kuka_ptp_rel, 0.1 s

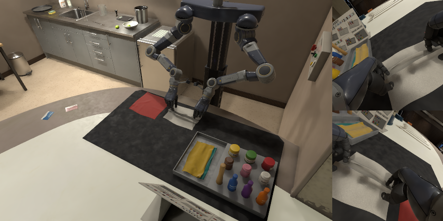R joints 52 48 -112 101 9 -57 77, 460 -82 34, 4 17 -98, 100 1 4, 11, tips 15 28 125, 15 65 125, 7 43 74, -10 40 66, -21 39 59. L joints 40 68 -124 101 12 -53 104, 460 82 33, 4 -17 -98, -100 1 -4, 12, tips 15 -28 124, 15 -66 126, 6 -43 74, -10 -41 66, -21 -39 60. Torso joints 789. Base. Camera 1401 453 989, -62 -40 -67, -51 86 -4

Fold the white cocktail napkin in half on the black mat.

R: PTP_REL {A1 -0.04, A2 -0.31, A3 -0.19, A4 -0.68, A5 -0.36, A6 0.55, A7 0.09}
R: GRIP(11.7)
L: PTP_REL {A1 -0.43, A2 0.15, A3 -0.62, A4 -0.68, A5 -0.35, A6 0.60, A7 0.92}
